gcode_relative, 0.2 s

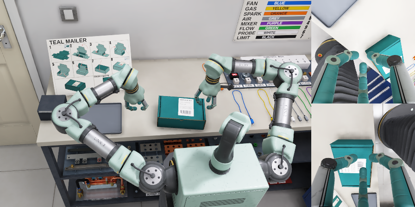R 457 -86 983, 4 0 -100, -76 64 -3, 30, tips 0 -23 146, 20 11 147, -20 12 147. L 464 227 980, 20 -21 -96, 96 -15 24, 21, tips 0 18 146, 16 -9 147, -16 -9 147. Base. Camera -453 302 1977, 68 -11 -73, -12 -99 4

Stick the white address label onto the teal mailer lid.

T1 G91 G1 X-16.2 Y-36.6 Z17.4 A-0.2 B0.1 C0.0 S29.9
T2 G91 G1 X0.0 Y0.0 Z0.0 A0.0 B0.0 C0.0 S21.6
